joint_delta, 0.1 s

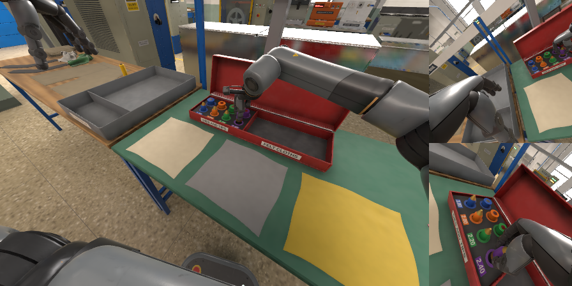R joints 91 41 -71 77 -108 66 -137, 634 45 76, 0 0 -100, 96 28 0, 17, tips 17 29 123, 25 61 124, 6 64 124, -14 43 56. L joints -22 97 70 109 102 -98 23, 413 445 322, 0 0 -100, -100 0 0, 96, tips 17 13 122, 29 -106 123, 6 -107 125, -18 -107 121. Torso joints 462. Base. Head 14 46. Camera 129 20 418, 68 17 -72, 25 -97 0

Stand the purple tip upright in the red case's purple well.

R499502499506498499504485t501517495i500493498m500490496r500500500 B500500500
